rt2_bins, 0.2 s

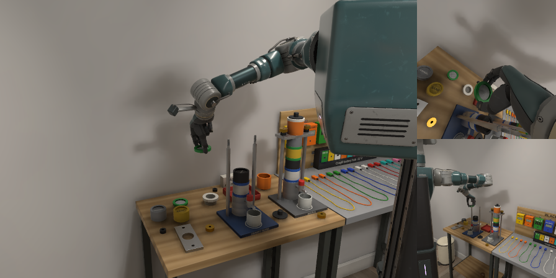R 430 -417 258, -15 -9 -98, 54 -84 0, 51, tips 16 14 124, 24 79 125, 6 80 125, -10 42 56, -22 42 51. Base. Camera 169 578 595, 22 -93 -29, -97 -23 -1

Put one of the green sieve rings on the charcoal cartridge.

0 115 116 148 128 128 130 160 128 128 128 128 128 128 128 128 128 128 128 128 128 128 128 128 128 128
